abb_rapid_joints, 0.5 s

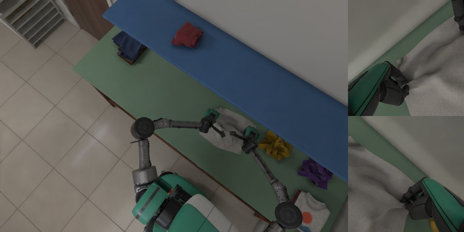R joints 116 14 -122 79 68 -48 78, 650 -9 14, 1 0 -100, 100 6 1, 0, tips 9 54 117, 21 52 125, 4 64 124, -13 55 122, -28 57 109. L joints 117 49 -121 103 56 -49 73, 607 197 14, 1 -1 -100, -100 -4 -1, 0, tips 14 -49 119, 16 -60 125, 4 -65 123, -12 -61 121, -28 -87 110. Torso joints 165. Base. Camera 218 193 1219, 21 17 -96, 61 -80 0
T_ROB_R: MoveAbsJ [115.5,14.0,-122.4,79.1,68.0,-48.3,77.8], vmax, fine, tool0;
T_ROB_R: g_MoveTo 0.0;
T_ROB_R: Set_thumb [9.0,53.6,117.3];
T_ROB_R: Set_index [21.3,52.4,124.5];
T_ROB_R: Set_middle [4.3,63.9,124.5];
T_ROB_R: Set_ring [-12.6,55.0,121.7];
T_ROB_R: Set_little [-27.9,56.9,109.1];
T_ROB_L: MoveAbsJ [116.9,49.1,-121.3,102.5,55.9,-49.4,73.3], vmax, fine, tool0;
T_ROB_L: g_MoveTo 0.0;
T_ROB_L: Set_thumb [13.9,-49.0,118.6];
T_ROB_L: Set_index [16.5,-60.2,124.8];
T_ROB_L: Set_middle [3.8,-64.5,123.2];
T_ROB_L: Set_ring [-12.4,-60.5,121.4];
T_ROB_L: Set_little [-27.8,-87.4,109.8];
Set_torso [164.8];
Set_base [0.0,0.0,0.0];

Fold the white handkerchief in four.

T_ROB_R: MoveAbsJ [115.1,13.8,-122.4,78.5,68.4,-48.2,77.3], vmax, fine, tool0;
T_ROB_R: Set_thumb [19.1,75.4,104.4];
T_ROB_R: Set_index [19.6,32.5,114.7];
T_ROB_R: Set_middle [4.6,54.4,120.9];
T_ROB_R: Set_ring [-12.6,53.9,121.7];
T_ROB_R: Set_little [-27.9,55.9,109.1];
T_ROB_L: MoveAbsJ [116.7,48.8,-121.4,101.9,56.5,-49.5,72.8], vmax, fine, tool0;
T_ROB_L: Set_thumb [19.9,-72.9,105.0];
T_ROB_L: Set_index [19.7,-36.8,115.3];
T_ROB_L: Set_middle [4.3,-58.5,121.6];
T_ROB_L: Set_ring [-12.4,-59.4,121.4];
T_ROB_L: Set_little [-27.5,-87.7,110.0];
Set_base [0.0,0.2,0.0];
